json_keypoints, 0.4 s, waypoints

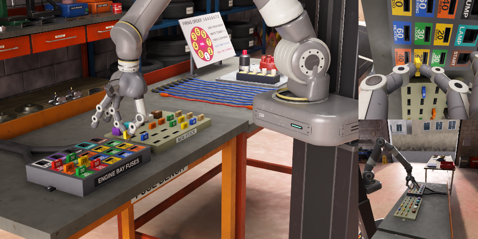R 398 -351 78, 3 -8 -100, 37 -92 8, 4, tips 0 -15 175, 30 99 175, 0 12 177, -30 101 174. Base. Camera 1146 989 563, -55 -79 -29, -82 58 -2
{"arm": {"points": [394.4, -341.9, 197.1, 393.3, -340.2, 76.5, 402.2, -362.2, 78.5], "thumb": [0.0, -15.3, 175.1], "index": [30.3, 99.0, 174.9], "middle": [0.0, 11.9, 177.3], "ring": [-30.3, 101.0, 173.8]}, "base": [0.0, 0.0, 0.000]}

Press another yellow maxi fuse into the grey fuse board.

{"arm": {"points": [474.8, -294.0, 196.5, 474.5, -292.7, 76.1, 482.0, -311.2, 77.5], "thumb": [0.0, -5.0, 170.8], "index": [30.3, 94.9, 176.2], "middle": [0.0, -4.2, 170.0], "ring": [-30.3, 94.9, 176.5]}}
